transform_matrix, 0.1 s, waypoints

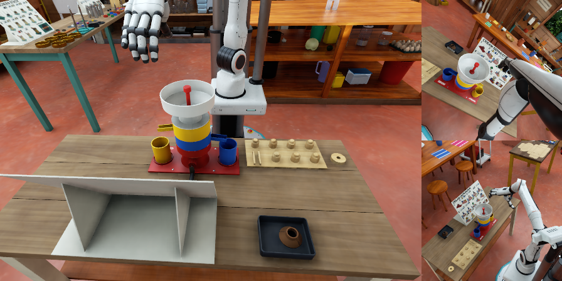R 460 -231 1088, 1 1 -100, 100 -2 1, 136, tips 22 -53 149, 30 184 148, 5 185 148, -18 186 143, -44 180 115. Camera 1170 -40 1328, -76 -5 -65, -5 100 -2
matrix: 0.015 1.000 0.015 0.460 1.000 -0.015 0.012 -0.231 0.013 0.015 -1.000 1.088; gripper: 0.136; thumb: 0.022 -0.053 0.149; index: 0.030 0.184 0.148; middle: 0.005 0.185 0.148; ring: -0.018 0.186 0.143; little: -0.044 0.180 0.115

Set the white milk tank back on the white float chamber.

matrix: 0.023 1.000 -0.005 0.444 1.000 -0.022 0.009 -0.244 0.009 -0.005 -1.000 1.089; middle: 0.006 0.186 0.148; little: -0.044 0.179 0.116
